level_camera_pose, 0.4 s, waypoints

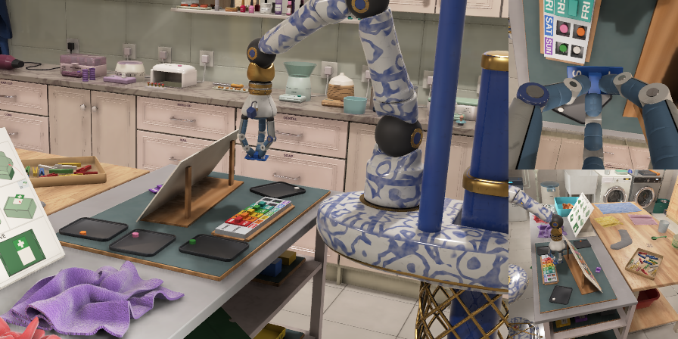R 27 449 1833, 0 100 -1, -73 1 68, 8, tips 0 -12 146, 12 8 146, -9 5 144. Base. Camera 608, 1 26 96, 100 -4 0
R507612708500600499427501568008t500500500i500500500m500500500 B500500500

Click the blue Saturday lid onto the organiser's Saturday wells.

R513632701501600499440501580008t500519489i476483482m520489486
